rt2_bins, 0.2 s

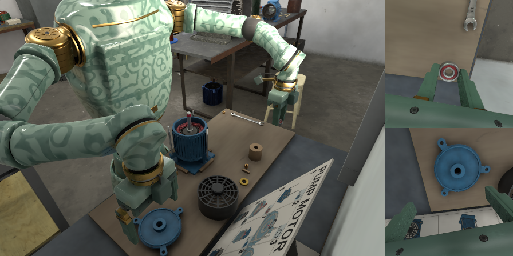R 532 -327 124, -1 -1 -100, -8 100 -1, 110. L 566 217 76, 1 0 -100, 8 100 0, 30. Base. Camera 802 -494 553, -54 60 -58, 77 64 -5

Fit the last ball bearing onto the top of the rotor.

0 128 128 128 128 128 128 0 114 103 147 128 128 128 203 128 128 128
